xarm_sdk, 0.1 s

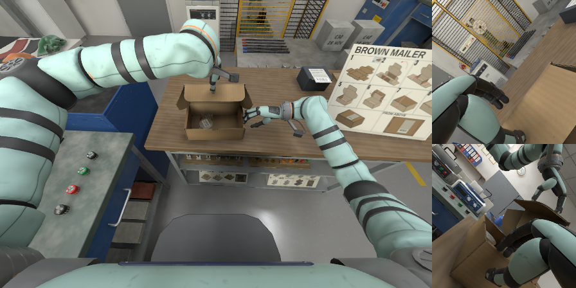R 493 -128 934, 8 58 -81, 10 80 58, 28, tips 13 19 105, 18 60 105, 3 60 105. L 545 2 1070, 20 -3 -98, -96 17 -20, 45, tips 13 -11 104, 17 -68 106, 3 -69 105. Base. Head 0 50. Camera 130 -1 1355, 54 0 -84, 0 -100 0
right.set_servo_cartesian([492.5, -127.9, 934.0, 144.3, 0.3, 172.4])
right.set_gripper_position(298)
right.move_thumb(12.8, 19.1, 104.6)
right.move_index(17.7, 59.6, 105.2)
right.move_middle(3.0, 60.4, 105.1)
left.set_servo_cartesian([544.6, 2.3, 1069.5, -168.3, 0.3, -100.2])
left.set_gripper_position(473)
left.move_thumb(12.5, -11.0, 103.9)
left.move_index(17.5, -68.4, 105.7)
left.move_middle(3.3, -68.6, 105.0)
base.move(0.0, 0.0, 0.0)
head.move(0.0, 50.3)

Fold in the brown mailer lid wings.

right.set_servo_cartesian([493.2, -127.0, 928.0, 145.1, -0.2, 172.5])
right.set_gripper_position(263)
right.move_thumb(12.9, 19.0, 104.6)
right.move_index(17.7, 59.8, 105.1)
right.move_middle(3.5, 52.7, 104.1)
left.set_servo_cartesian([551.5, 3.3, 1045.7, -168.3, 0.4, -98.7])
left.set_gripper_position(528)
left.move_thumb(12.5, -6.4, 104.9)
left.move_index(17.5, -68.5, 105.7)
left.move_middle(3.3, -69.4, 105.3)
base.move(0.1, 0.0, 0.0)
head.move(-0.1, 50.3)
